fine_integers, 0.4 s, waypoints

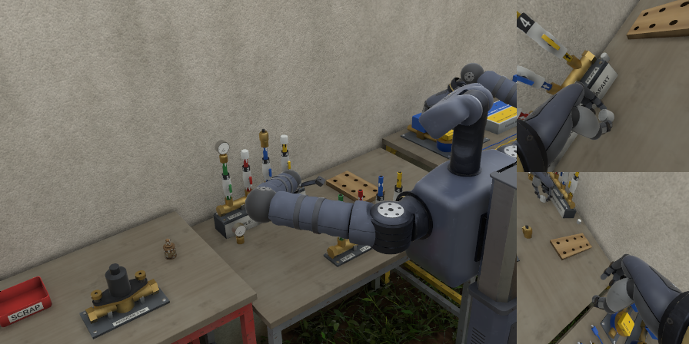R 503 -390 254, 0 1 -100, 87 49 0, 23, tips 15 21 124, 15 73 126, 6 43 74, -10 40 66, -22 39 59. L 625 144 40, 0 0 -100, -91 42 0, 11, tips 15 -27 124, 16 -63 125, 6 -44 68, -10 -40 60, -21 -40 54. Base. Camera -756 1034 1173, 75 -42 -50, -53 -85 -8
50267,-38986,25393,-15809,-27124,-93,2259,1488,2068,12431,1524,7317,12558,619,4337,7416,-1018,4038,6580,-2153,3926,5943,62530,14440,4008,-16851,26505,-37,1130,1476,-2717,12406,1559,-6309,12536,629,-4385,6779,-957,-4015,5980,-2131,-3999,5428,0,0,0

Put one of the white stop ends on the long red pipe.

50237,-39003,25426,-15811,-27129,-96,2250,1504,2073,12432,1515,7323,12555,615,4382,7359,-1023,4028,6575,-2125,3938,5945,57170,12013,10726,-15183,27475,-59,0,1602,-4053,12031,1731,-5090,12154,633,-4388,6336,-1007,-4152,5658,-2148,-4169,5126,7,0,5
